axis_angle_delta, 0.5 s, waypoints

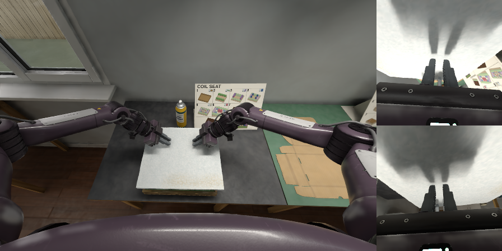R 491 -35 180, 0 62 -78, -100 1 1, 13. L 496 100 183, -1 -63 -78, 100 -2 0, 14. Base. Head 0 54. Camera 131 0 817, 59 0 -81, 0 -100 0

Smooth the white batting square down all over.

right position: 1.7 3.8 -2.8; rotation: 0.94 -0.28 -0.18 2.0
left position: 1.5 -3.8 -2.8; rotation: -0.98 0.12 0.18 2.1
base: 0.0 0.0 0.0
